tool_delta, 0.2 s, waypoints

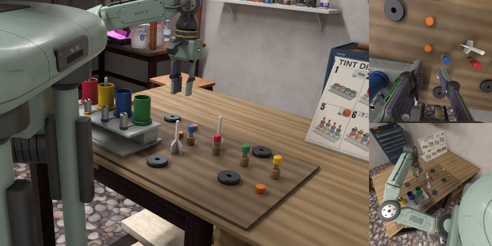R 13 322 1108, -1 100 0, 86 1 -52, 30. Base. Camera 498, 2 36 93, 100 -6 0

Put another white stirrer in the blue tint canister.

R512548513499501508500 B500500500
